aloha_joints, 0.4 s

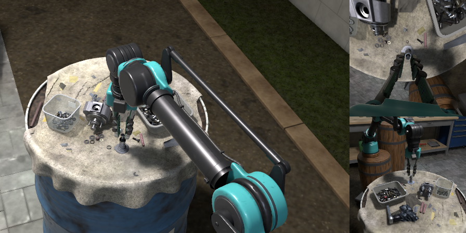R joints -53 51 91 0 90 -138, 718 634 79, 1 0 -100, 19 -98 0, 18. Camera -99 260 1009, 70 19 -69, 36 -93 11
[-0.926, 0.890, 1.582, -0.006, 1.568, -2.410, 0.15]

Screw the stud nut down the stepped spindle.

[-0.926, 0.887, 1.585, -0.003, 1.565, -2.392, 0.06]
